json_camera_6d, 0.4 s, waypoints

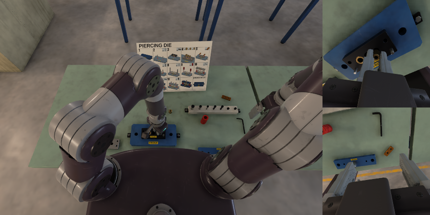R 443 32 689, 0 48 87, 100 -1 1, 94. L -19 120 825, 0 49 87, 70 62 -34, 15. Base. Head -1 61. Camera 1719, 0 -48 -88
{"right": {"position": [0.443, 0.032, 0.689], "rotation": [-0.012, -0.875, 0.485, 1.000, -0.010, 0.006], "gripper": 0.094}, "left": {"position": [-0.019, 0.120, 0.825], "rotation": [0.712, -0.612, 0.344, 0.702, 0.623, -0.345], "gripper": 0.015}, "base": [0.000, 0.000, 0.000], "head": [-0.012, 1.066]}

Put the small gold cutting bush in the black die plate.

{"right": {"position": [0.443, 0.032, 0.689], "rotation": [-0.012, -0.875, 0.485, 1.000, -0.010, 0.007], "gripper": 0.094}, "left": {"position": [-0.017, 0.123, 0.832], "rotation": [0.712, -0.612, 0.344, 0.702, 0.624, -0.345], "gripper": 0.000}, "base": [0.000, 0.000, 0.000], "head": [-0.013, 1.066]}
